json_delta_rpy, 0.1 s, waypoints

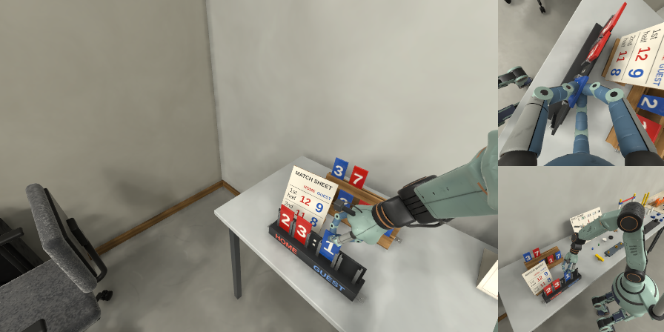R 384 -128 157, 40 33 -86, 55 -83 -6, 3, tips 0 -12 146, 6 5 145, -7 5 144. Base. Camera 67 190 667, 79 -18 -58, -23 -97 0

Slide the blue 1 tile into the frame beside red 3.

{"arm": {"position": {"x": 0.0, "y": 0.0, "z": -5.5}, "rotation": {"roll": -0.2, "pitch": 0.4, "yaw": 0.3}, "grip": 0.00, "thumb": {"thumb_x": 0.0, "thumb_y": 10.2, "thumb_z": -5.1}, "index": {"index_x": -7.2, "index_y": -9.7, "index_z": -6.0}, "middle": {"middle_x": 7.6, "middle_y": -5.9, "middle_z": -4.9}}, "base": {"forward": -0.4, "left": 0.0, "turn_left": 0.0}}
